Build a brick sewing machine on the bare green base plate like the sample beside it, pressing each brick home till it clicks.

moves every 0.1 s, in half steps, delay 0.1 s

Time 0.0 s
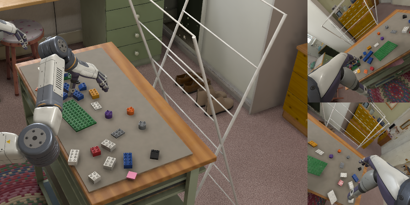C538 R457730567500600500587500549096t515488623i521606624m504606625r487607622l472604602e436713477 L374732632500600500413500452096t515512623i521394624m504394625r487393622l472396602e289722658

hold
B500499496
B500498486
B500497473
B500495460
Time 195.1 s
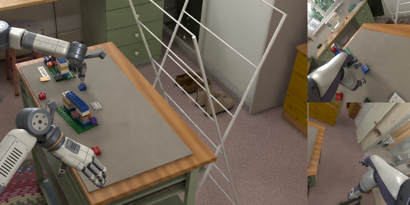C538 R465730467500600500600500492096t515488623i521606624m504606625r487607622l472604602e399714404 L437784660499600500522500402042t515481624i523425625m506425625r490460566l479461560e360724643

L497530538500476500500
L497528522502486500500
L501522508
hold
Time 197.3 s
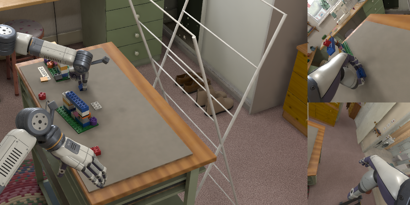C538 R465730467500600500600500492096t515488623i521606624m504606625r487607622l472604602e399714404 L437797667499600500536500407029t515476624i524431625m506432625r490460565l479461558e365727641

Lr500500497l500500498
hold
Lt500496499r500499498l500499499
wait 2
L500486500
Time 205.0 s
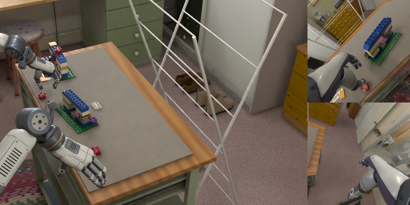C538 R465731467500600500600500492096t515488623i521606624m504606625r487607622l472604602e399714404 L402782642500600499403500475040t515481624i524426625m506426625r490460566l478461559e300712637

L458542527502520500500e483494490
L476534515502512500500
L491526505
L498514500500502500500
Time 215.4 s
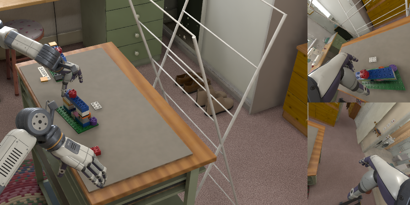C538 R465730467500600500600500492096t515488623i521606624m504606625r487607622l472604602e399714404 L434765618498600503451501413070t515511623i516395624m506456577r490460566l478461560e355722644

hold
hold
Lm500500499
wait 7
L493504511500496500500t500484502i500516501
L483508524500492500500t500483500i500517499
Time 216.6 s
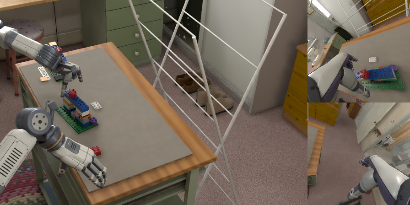C538 R465730467500600500600500492096t515488623i521606624m504606625r487607622l472604602e399714404 L434765619498600503452501413071t515512623i515395624m506457575r490460566l478461560e355722644

L468514546500482500500t500486498i500514496
L453522565498474500500t500492493i501513483
L443526582498468500500t501489486i501511485
L439528587498468498500t501490485i501509488
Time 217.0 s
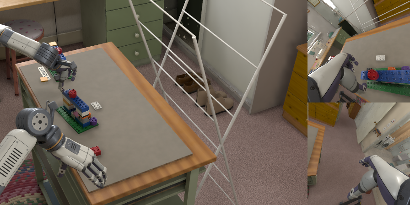C538 R465730467500600500600500492096t515488623i521606624m504606625r487607622l472604602e399714404 L427769629497600502464501407040t515493620i516420614m506457575r490460566l478461560e348721645

L436530589500466498500t500493490i500503497e431486503
L437528587500466498500t500496495e437490500
L438528589500464500500t500499499e444494499
L438530589500466500500t500496499i500505499m500500499r500500499l501500499e450486496
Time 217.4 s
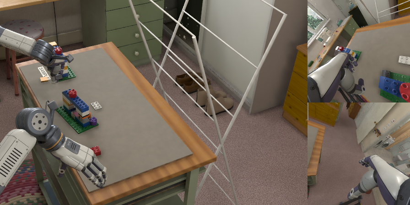C538 R465730467500600500600500492096t515488623i521606624m504606625r487607622l472604602e399714404 L414774646498600501487501401027t516483607i516424608m506457575r490460566l478461560e334718646

L436530589500466500500t500499500i500501500r500499500l501500500e450488496
L436530589500466498500
L439528587500464498500i500498500r500500501
L439530587500466498500m500500501
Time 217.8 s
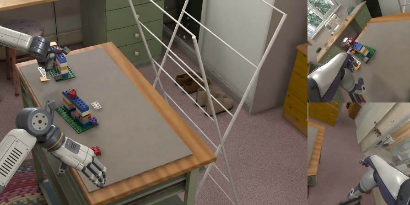C538 R465730467500600500600500492096t515488623i521606624m504606625r487607622l472604602e399713404 L401780664499600500511500401025t516482607i516426608m506456574r490459566l479461560e324715645

L444536580500468500500
L451544570500472500500
L468550546500482500500
L481552526500490500500
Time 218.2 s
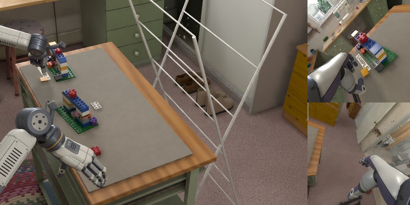C538 R465730467500600500600500492096t515488623i521606624m504606625r487607622l472604602e399713404 L391788679499600499531500405026t516482607i517425607m506457575r490460566l479461560e320714644

L493542509
L498528502
L500514500
hold
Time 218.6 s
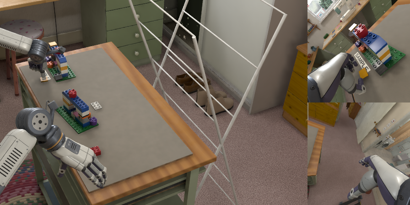C538 R465730467500600500600500492096t515488623i521606624m504606625r487607622l472604602e399713404 L389796681499600499534500406026t516482607i517425607m506457575r490460566l479461560e322714645

hold
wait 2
L502508500
L502516500
L500526500
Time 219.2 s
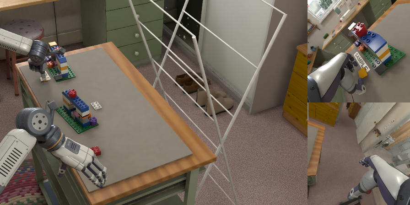C538 R465730467500600500600500492096t515488623i521606624m504606625r487607622l472604602e399713404 L389798681499600499534500406026t516482607i517425607m506457575r490460566l479461560e323715645

L500530502
L500526502
L500518502t501495499i501505500
L500510500
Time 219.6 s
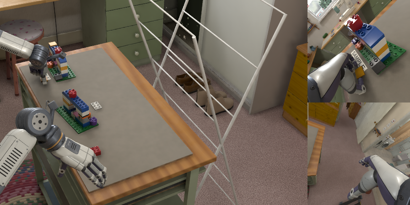C538 R465730467500600500600500492096t515488623i521606624m504606625r487607622l472604602e399713404 L389803681499600500534500406025t516481607i517426607m506457575r490460566l479461560e325715645

L500506500i500505500
Lt500498500i500505500
L500502498
Lt500497500i500504500
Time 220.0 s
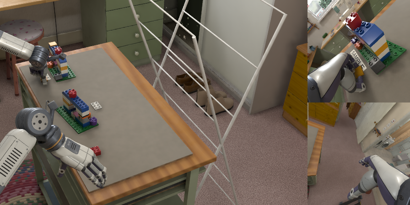C538 R465730467500600500600500492096t515488623i521606624m504606625r487607622l472604602e399713404 L389803682500600500534500406018t517477606i517432607m506457575r490460566l479461560e326715645

Lt500501500i500500501
Lt500499500i500502500m500500498r500500498l500500499
Lm500500497r500500497l500500498
Lt500498499i500503499m500500497r500500497l500500497
Lt500498499m500500497r500500497
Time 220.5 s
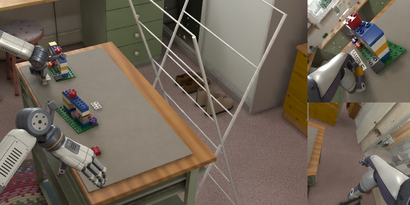C538 R465730467500600500600500492096t515488623i521606624m504606625r487607622l472604602e399713404 L389803681499600500534500406016t517476606i517433607m506456572r490460564l479461558e326715645

Lm500500497l500499498
Lm500500497r500499498
Ll500499498
hold
hold
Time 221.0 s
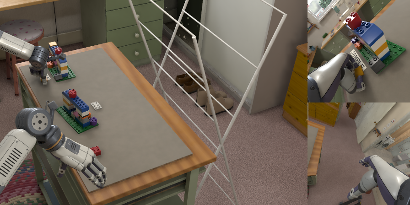C538 R465730467500600500600500492096t515488623i521606624m504606625r487607622l472604602e399713404 L389803681499600500534500406016t517475606i517432607m506456568r490459561l478460555e326715645

L500486500
L502468498500502500500e482502498
L512440485500508498500
L524420467500516498500
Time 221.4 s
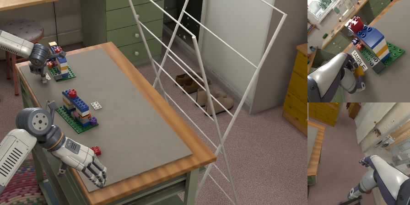C538 R465731467500600500600500492096t515488623i521606624m504606625r487607622l472604602e399713404 L390799681499600500533500406016t517475606i517432607m506456568r490459561l478460555e324715645

L542426441500526500500
L556444422500534500500
L566456410500540500500
L566460408500542500500
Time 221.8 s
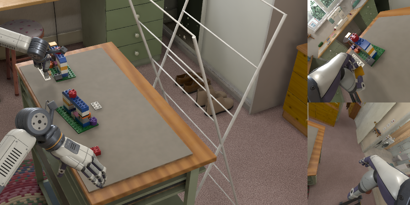C538 R465730467500600500600500492096t515488623i521606624m504606625r487607622l472604602e399714404 L400785666500600500511500401016t517475606i517432607m506456568r490459561l478460555e322714645

L568462406500542500500
L566464408500542500500
L566464408500542500500
L566464410500542500500
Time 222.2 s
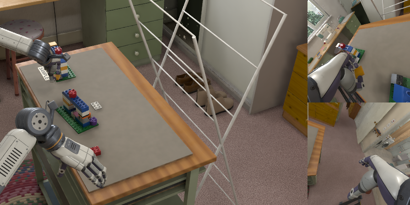C538 R465730467500600500600500492096t515488623i521606624m504606625r487607622l472604602e399714404 L414777647500600500481500402016t517475606i517432607m506456568r490459561l479460555e329716646

L566462410500542500500
L566462408500542500500
L568462408500542500500
L566462410500540500500
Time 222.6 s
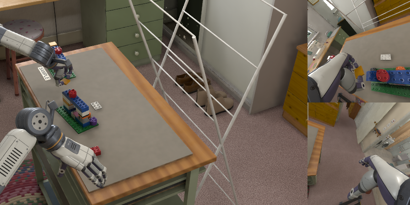C538 R465730467500600500600500492096t515488623i521606624m504606625r487607622l472604602e399714404 L425770631500600501457501410016t517475606i517432607m506456568r490459561l479460555e338718646

L568462408498540500500
L566466410498540500500
L563484413500540500500
Re500500502 L556508420500536500500e565506484
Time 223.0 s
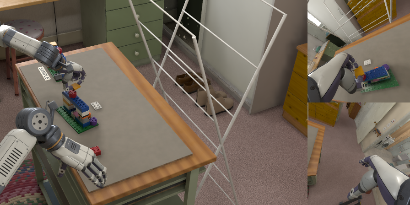C538 R465730467500600500600500492096t515488623i521606624m504606625r487607622l472604602e399714404 L441763611500600500431500428016t517475606i517432607m506456568r490459561l479460555e357722644

L539536445500526500500
L522552473498514500500
L505552491
L500534498
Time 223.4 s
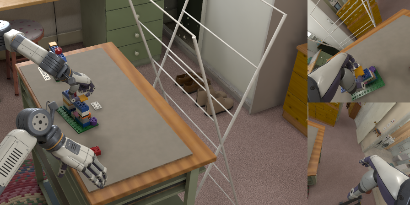C538 R466731467500600500600500492096t515488623i521606624m504606625r487607622l472604602e399714404 L446770603499600500423499437016t517475606i517432607m506456568r490459561l479460555e363723642

L498518500500500498500
L500506500
hold
hold
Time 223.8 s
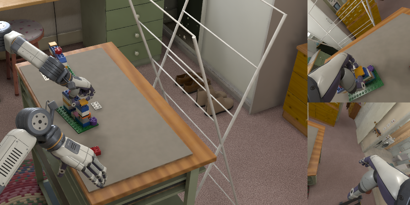C538 R465730467500600500600500492096t515488623i521606624m504606625r487607622l472604602e399714404 L446774603500600500423500437016t517475606i517432607m506456568r490459561l479460555e363724642

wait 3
L500508500500500498500
L500514500502500496500
L500514500
hold
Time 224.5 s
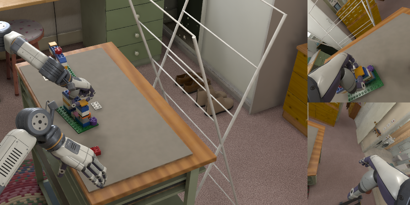C538 R465730467500600500600500492096t515488623i521606624m504606625r487607622l472604602e399714404 L446775603501600501423501437016t517475606i517432607m506456568r490459561l479460555e362724642

L500504498
L500506500
hold
hold
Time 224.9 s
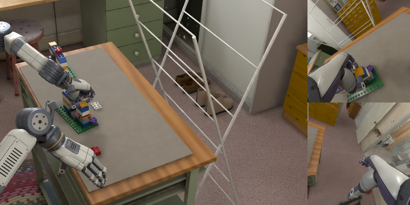C538 R465730467500600500600500492096t515488623i521606624m504606625r487607622l472604602e399714404 L446776603502600501422502437016t517475606i517432607m506456568r490459561l479460555e362724642

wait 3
L500500500i500502500
L500498500t499500500i500501500
Lt500502500i500498500
L500496500t500504501i500496500
L500492500t500503500
L500488500498500502500t501494500i501505500m500500506r500501505l500501505
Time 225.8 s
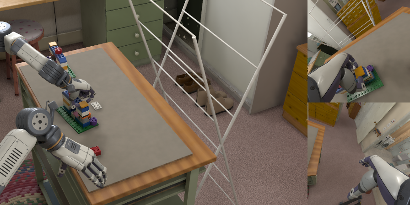C538 R465730467500600500600500492096t515488623i521606624m504606625r487607622l472604602e399714404 L446776603502600501423502437020t517478607i517429608m506456568r490459561l479460555e362724642

Lt501489500i501510500
L500496500t500494499i500505498m500500504r500500503l500501503
L500498500500500502500t500499500i500504500m500500501r500500501l500500501
Li500503500
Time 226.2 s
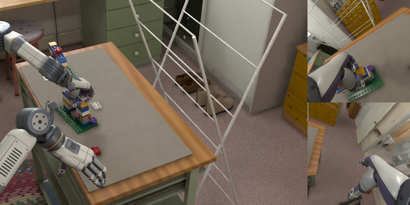C538 R465730467500600500600500492096t515488623i521606624m504606625r487607622l472604602e399714404 L446775603501600500423501437008t517470606i518436607m506457574r490460565l478461559e362724642

Lt500500501m500500501
Lt500497500
Lt500496500
L500502500t501491496i502509496m500500498r500499499l501500499
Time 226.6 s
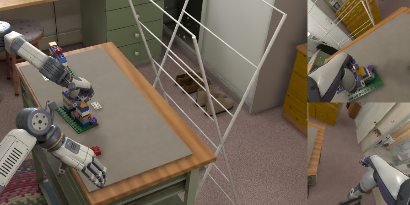C538 R465730467500600500600500492096t515488623i521606624m504606625r487607622l472604602e399714404 L446774603500600500423500437006t517469607i518439608m506457574r490460566l478461559e363724642

L500506500t500498499i500500501m500499500r500500501l501500500
L500510500t500496498i500504498m500500499r500500499l501500499
L500514500t500503502i499495502m500500501r500500501l500500501
L500518500
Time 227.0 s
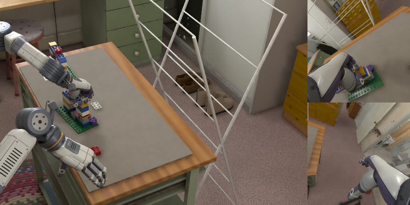C538 R465730467500600500600500492096t515488623i521606624m504606625r487607622l472604602e399714404 L446776603500600500423500437000t518464605i519443606m506456573r490460565l479461559e363724642

L500520500t500503502i499495502
L500522500i499496502
L500520500t500504502i499495503
Lt500504503
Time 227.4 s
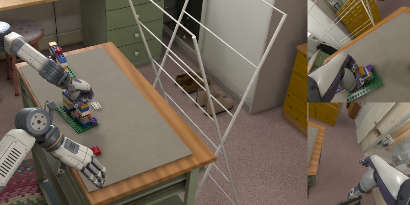C538 R465730467500600500600500492096t515488623i521606624m504606625r487607622l472604602e399714404 L446777603501600500423501437000t518465604i519442605m506457574r490460566l479461560e363724642

Li499495504
Lt500505504i499494505
Li498494505
Lt499506504i498493505
Lt500506504i498493505
Lt500506504i498492505
Lt500506504i498492505
L500514502t500511504i497487505
L500502502t500512504i497486505
L500492502t501511503i498487504
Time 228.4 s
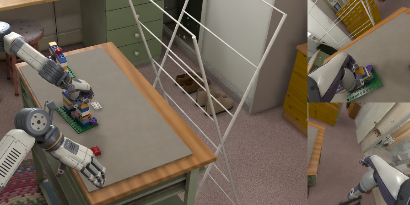C538 R465730467500600500600500492096t515488623i521606624m504606625r487607622l472604602e399714404 L446776603501600500422501437004t517467606i518439607m506457574r490460566l479461560e363724642

L499484504
L493464507t499509499i499490498
L480444514t498509500
L465430522t498507499i500496498
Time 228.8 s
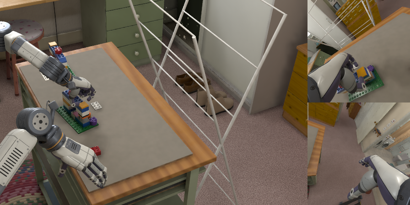C538 R466730467500600500600500492096t515488623i521606624m504606625r487607622l472604602e399714404 L445771604500600500422500437027t517481609i516422610m506457574r490460566l479461560e360723643

L452426532
L445430537i500501500
L447434538
L454442532
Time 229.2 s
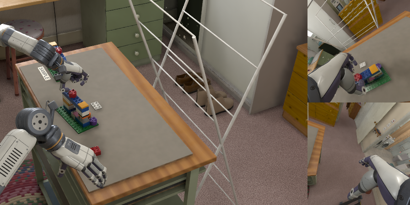C538 R465730467500600500600500492096t515488623i521606624m504606625r487607622l472604602e399714404 L437759609500600500423500437032t516486608i516420609m506457574r490460566l479461560e352721645

L462454527
L471468521
L482478514
L491488507
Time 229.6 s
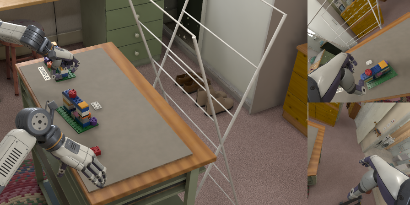C538 R465730467500600500600500492096t515488623i521606624m504606625r487607622l472604602e399714404 L429749615500600500423500437032t516486608i515421609m506457574r490460566l479461560e342719646

hold
hold
L500500500
hold
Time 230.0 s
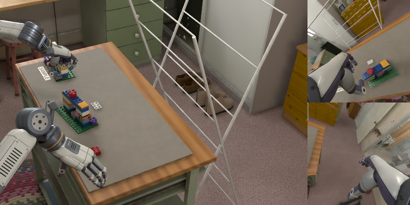C538 R465730467500600500600500492096t515488623i521606624m504606625r487607622l472604602e399714404 L428747616500600500422500437032t516486608i515421609m506457574r490460566l479461560e341719646

hold
hold
hold
hold
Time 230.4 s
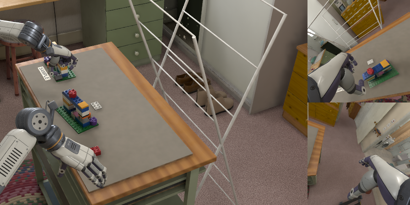C538 R465730467500600500600500492096t515488623i521606624m504606625r487607622l472604602e399714404 L428747616500600500422500437032t516486608i515421609m506457574r490460566l479461560e341719646

hold
hold
hold
hold
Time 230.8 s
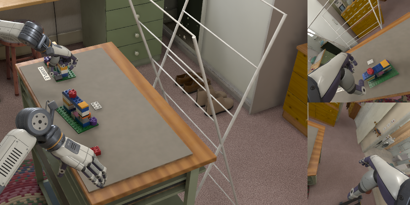C538 R465730467500600500600500492096t515488623i521606624m504606625r487607622l472604602e399714404 L428747616500600500422500437032t516486608i515421609m506457574r490460566l479461560e341719646

done
